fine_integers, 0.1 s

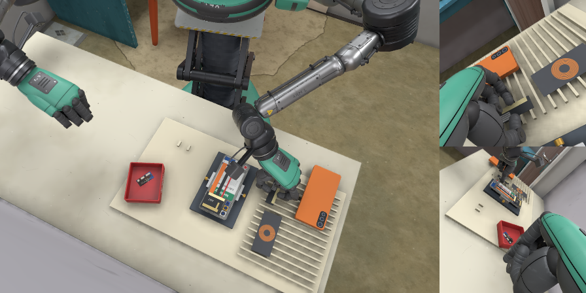R 535 -208 129, 5 20 -98, 27 94 20, 0, tips 21 44 80, 18 47 124, 6 44 74, -10 40 67, -23 39 60. L 594 231 9, 16 -3 -99, -27 -96 -2, 6, tips 18 -31 106, 18 -61 108, 6 -44 68, -10 -40 61, -21 -40 55. Base. Camera 836 132 720, -43 -6 -90, -18 98 2
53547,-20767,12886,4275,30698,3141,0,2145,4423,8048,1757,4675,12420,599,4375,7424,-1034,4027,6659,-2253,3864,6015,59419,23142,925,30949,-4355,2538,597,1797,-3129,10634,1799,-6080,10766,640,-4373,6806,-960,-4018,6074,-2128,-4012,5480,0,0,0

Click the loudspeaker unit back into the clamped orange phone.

53580,-20744,12881,4276,30702,3137,0,2142,4437,8057,1739,4752,12479,598,4375,7415,-1032,4028,6650,-2234,3858,6040,59502,23220,1382,30942,-4346,2529,195,1796,-3404,10485,1823,-5700,10659,638,-4371,6697,-1038,-4091,5995,-2125,-4026,5481,1,0,0
